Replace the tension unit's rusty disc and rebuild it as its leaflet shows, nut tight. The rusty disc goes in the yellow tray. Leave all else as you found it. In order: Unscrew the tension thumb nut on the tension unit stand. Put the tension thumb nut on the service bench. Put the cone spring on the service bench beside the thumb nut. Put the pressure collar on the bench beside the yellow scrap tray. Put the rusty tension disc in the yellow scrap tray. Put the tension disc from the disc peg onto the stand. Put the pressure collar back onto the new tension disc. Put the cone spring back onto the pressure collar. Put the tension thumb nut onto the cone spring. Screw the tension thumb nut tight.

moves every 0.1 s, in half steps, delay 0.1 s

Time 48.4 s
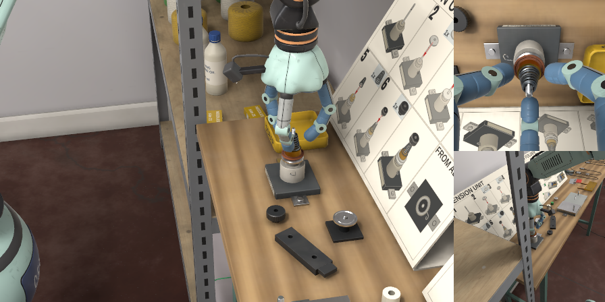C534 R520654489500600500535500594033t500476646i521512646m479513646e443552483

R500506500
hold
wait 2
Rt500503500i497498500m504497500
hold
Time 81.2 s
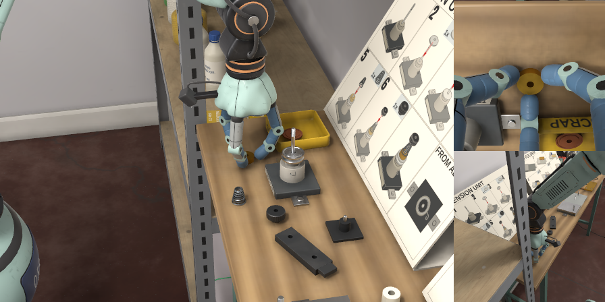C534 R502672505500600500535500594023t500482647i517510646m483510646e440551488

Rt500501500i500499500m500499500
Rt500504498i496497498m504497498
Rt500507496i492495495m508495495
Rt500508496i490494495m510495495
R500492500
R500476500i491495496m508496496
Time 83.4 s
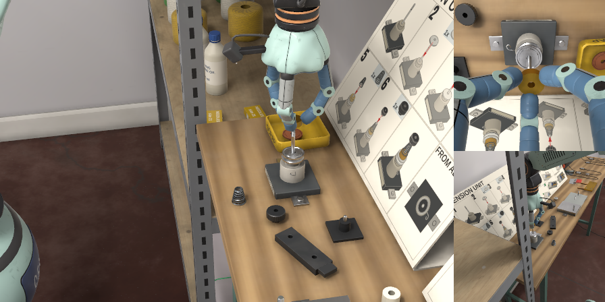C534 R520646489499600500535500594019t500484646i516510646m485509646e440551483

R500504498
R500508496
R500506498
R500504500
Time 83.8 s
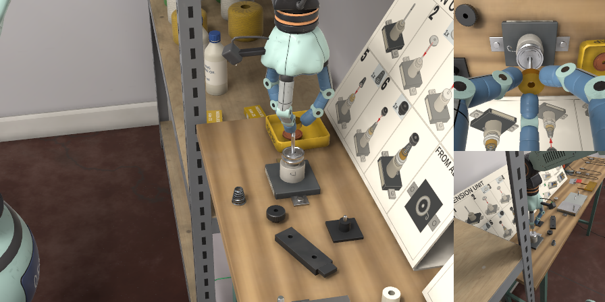C534 R520647489500600500535500594019t500484646i516510646m485509646e440551483

hold
R500502500
R500502500
R500504500
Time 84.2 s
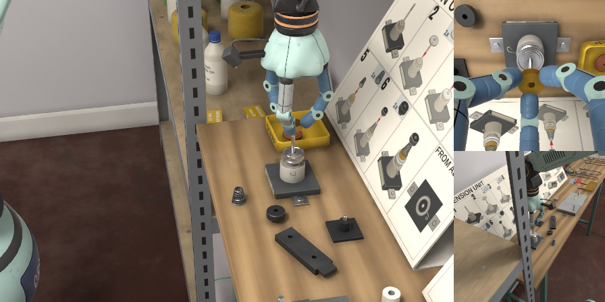C534 R520648489500600500535500594019t500484646i516510646m485509646e440551483

hold
hold
hold
R500512500i491494495m508497496
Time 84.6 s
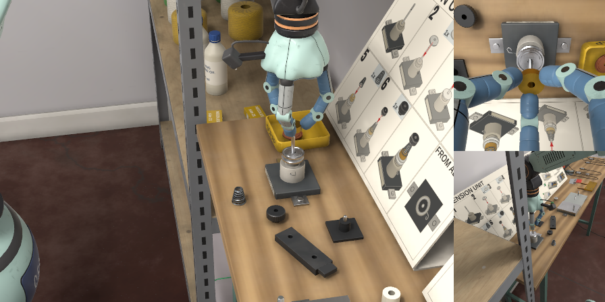C534 R520648489500600500535500594019t500484646i516510646m485509646e440551483

R500526500
R500536500
R500538500
R502530500500500498500
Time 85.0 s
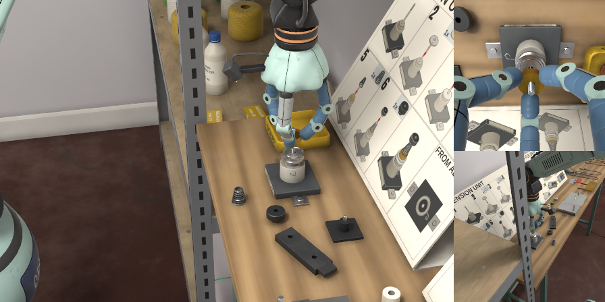C534 R520654489499600500535500594019t500484646i516509646m485509645e442552483

R500520500
R500512500
R500508500
hold
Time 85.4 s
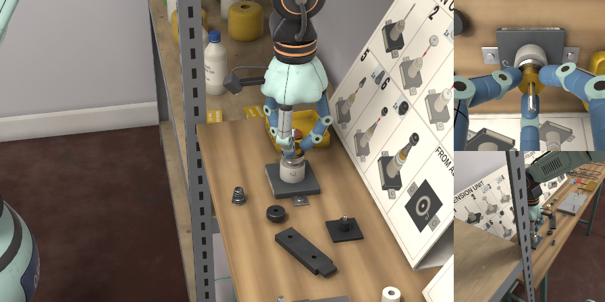C534 R520658489500600500535500594019t500484646i517509646m485509645e444553483

hold
hold
Rt500503499i495498498m504498499
Rt500500499i499500500m501500500
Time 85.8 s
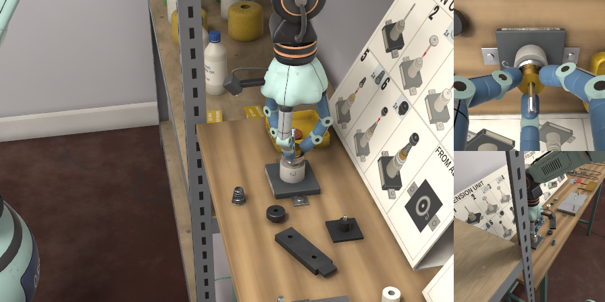C534 R520658489500600500535500594019t500484646i517509646m485509645e444553483

Rt500498500i502501500m498501500
Rt500496500i504502500m497502500
Rt500495500m496502499
Rm497502500
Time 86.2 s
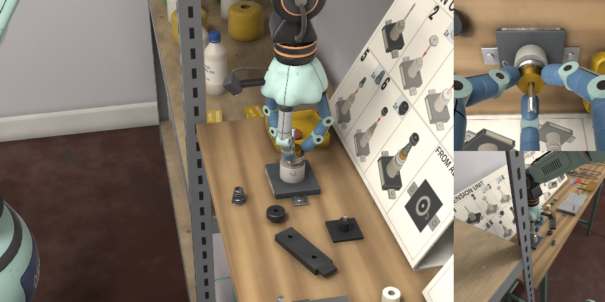C534 R520658489500600500535500594025t500481646i519511646m483511646e444553483

Rt500496500m498501500
Rm498500501
Rm498500501
hold
R500490500
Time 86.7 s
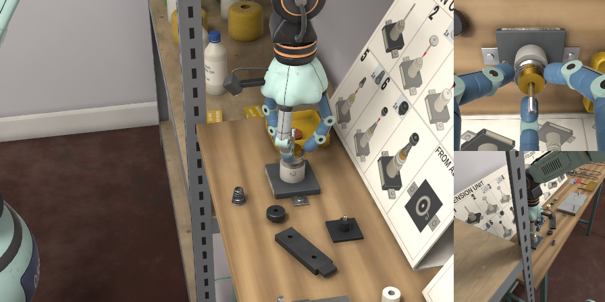C534 R520658489500600500535500594031t500476646i521512646m480512646e444553483

R500474500
R498454500
R496436498
R487436493
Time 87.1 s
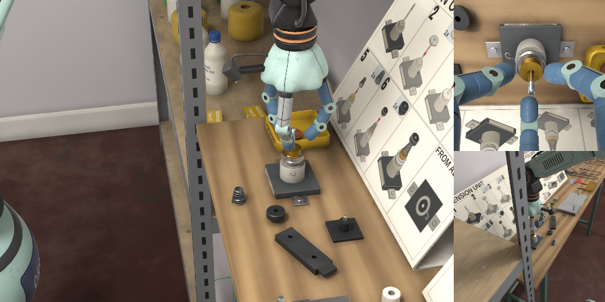C534 R520653489501600500535500594032t500476646i521512646m479512647e442552483

R472448485
R451468475
R434486464
R430504463
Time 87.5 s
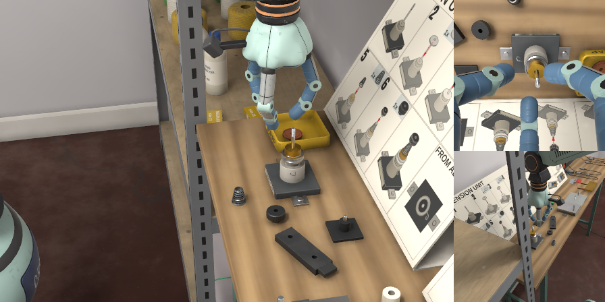C534 R512642485501600500535500594032t500476646i521512646m479512647e433547482

R438520466
R453534474498500502500
R473546487
R487546493
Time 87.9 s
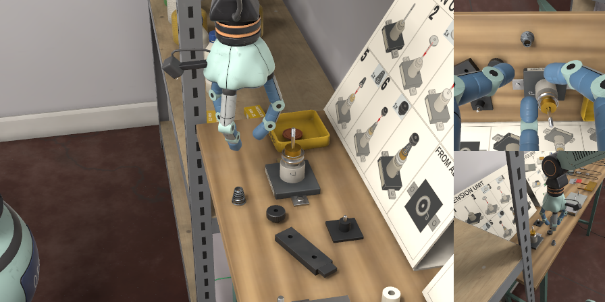C534 R500647478500600500535500594032t500476646i521512646m479512647e423544481

R496534496
R500520498
R500508500
hold
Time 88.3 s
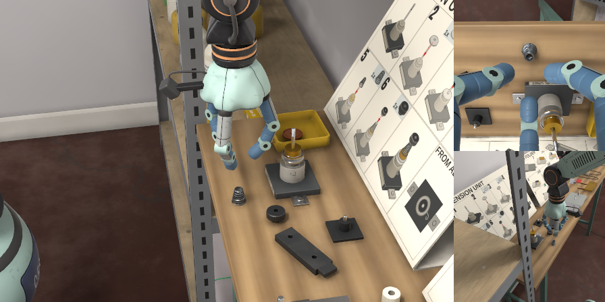C534 R499653477500600500535500594032t500476646i521512646m479512647e425544481

hold
R500514500
R502530500
R502548500
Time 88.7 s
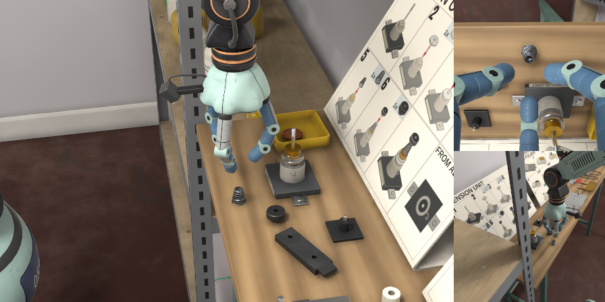C534 R499654478500600500535500594032t500476646i521512646m479512647e426545481

R502556500
R500554500
R500548500
R500534500
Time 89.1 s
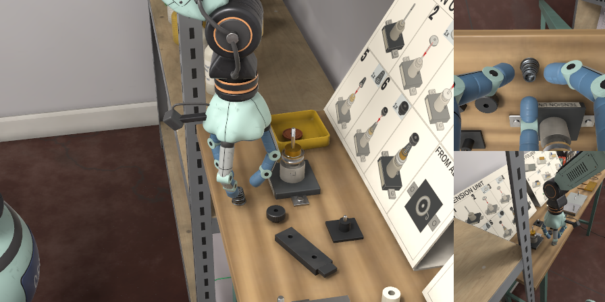C534 R499667478500600500535500594032t500476646i521512646m479512647e432547481

R500522500
R500512500
R500508500
hold
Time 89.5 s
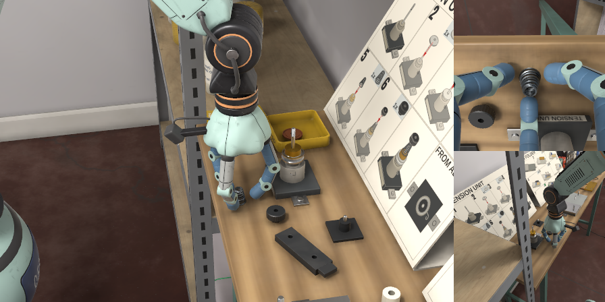C534 R499671477500600500535500594032t500476646i521512646m479512647e436549481

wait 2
Rt500504500i497498500m504498500
hold
Rt500504500i497498500m504498500
Rt500504500i496498500m504498500
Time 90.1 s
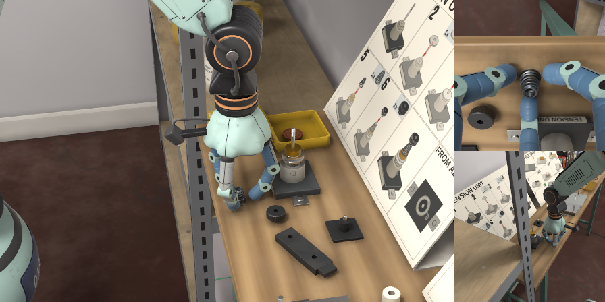C534 R499672477500600500535500594027t500479646i519511646m481511647e436549481

Rt500504500m504498500
Rt500504500i496498500m504498500
Rt500504500i496498500m505497500
Rt500504500i496498500m504497500
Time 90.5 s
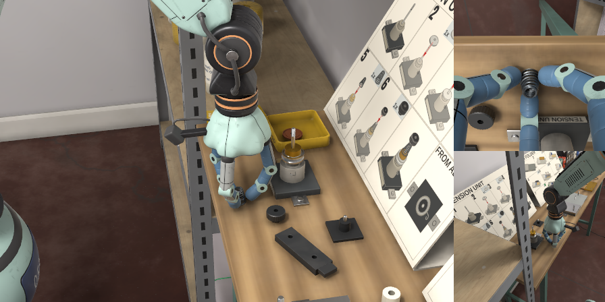C534 R499672477500600500535500594018t500483646i515509646m486508647e436549481

Rt500501500i499500500m501499499
Rt500503498i496497497m505497497
Rt500506496i491495495m509495494
Rt500508496i489494494m511494494
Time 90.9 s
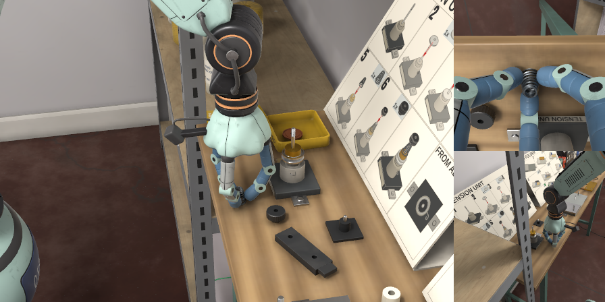C534 R499671477500600500535500594015t500485647i514508647m487508647e436549481

R500490500i490494495
R500474500
R500450500
R500428500
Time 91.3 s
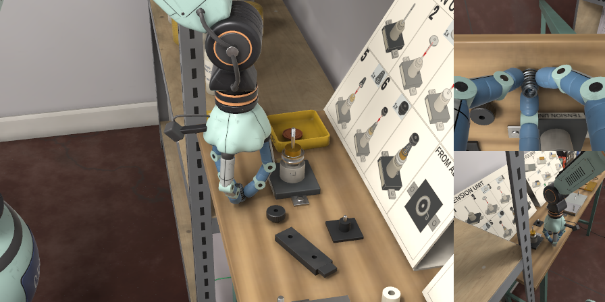C534 R499669477500600500535500594013t500486646i513508646m488507646e435548481

R500414502
R504410504
R519416510
R536438521
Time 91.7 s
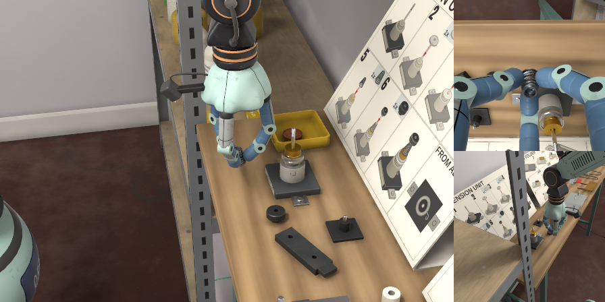C534 R500651478500600500535500594013t500486646i513508646m488507646e425544481

R555460533
R570480539
R568498540
R557510533502500500500
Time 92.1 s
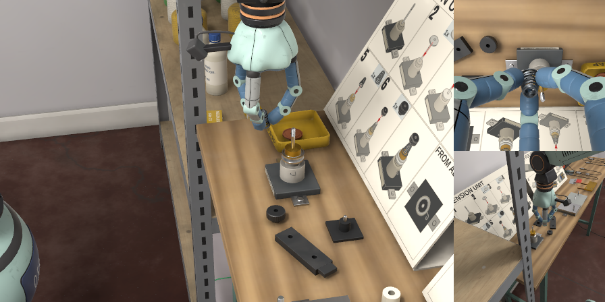C534 R509642483500600499535501594013t500486646i513508646m488507646e430546482

R540516522
R521520510
R507516505
R500508502
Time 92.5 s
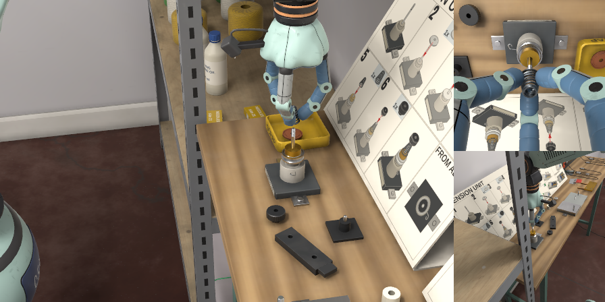C534 R520645489500600500535500594013t500486646i513508646m488507646e439550483

hold
hold
R500510498
R500520498
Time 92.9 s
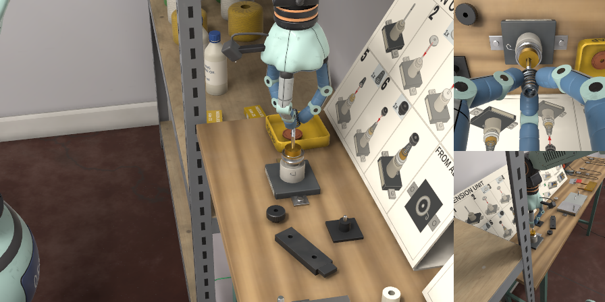C534 R520646489500600500535500594013t500486646i513508646m488507646e439550483

R502522498
R502522498
R500524500
R500524500
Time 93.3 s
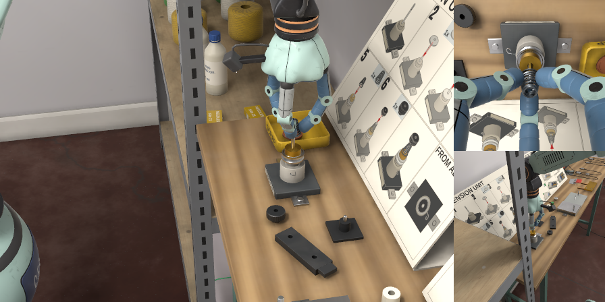C534 R520650489500600500535500594013t500486646i513508646m488507646e441551483

R500522500
R500518500i491493495m509495496
R500512500
R500506500
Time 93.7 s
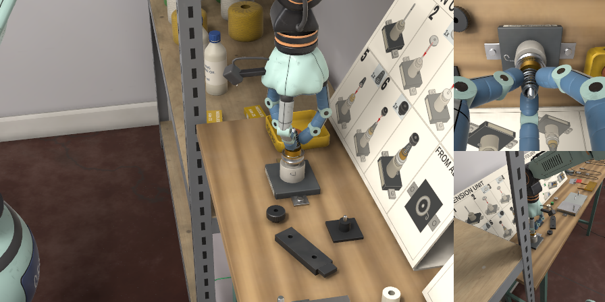C534 R520655489500600500535500594013t500486646i513507646m488507646e443552483

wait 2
Rt500506497i493495496m507496496
Rt500502499i497498499m502499499
Rt500499500i501501500m499501500
Rt500497500i503502500m497502500
Rt500495500i504502500m496502500
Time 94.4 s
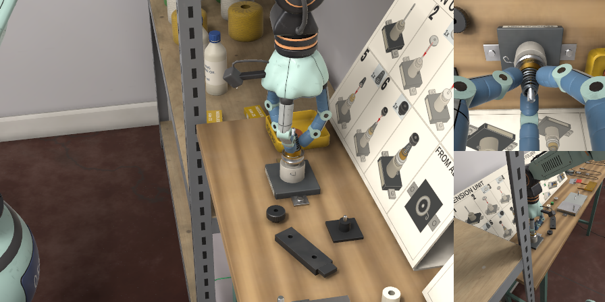C534 R520656489500600500535500594016t500484646i515508646m487507647e443552483

Rt500487500i511507500m488507500
Rt500490500i508505500m490506500
hold
hold
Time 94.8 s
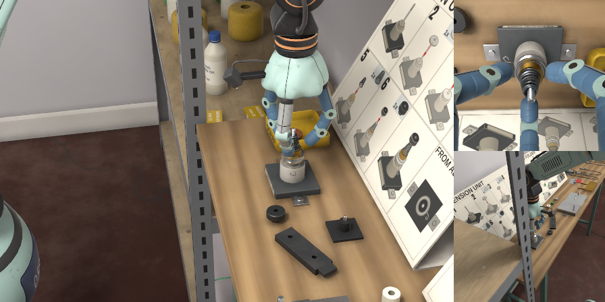C534 R520656489500600500535500594037t500473646i523513646m478513646e443553483

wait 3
R500498500
R500484500
R498466500
R498448496
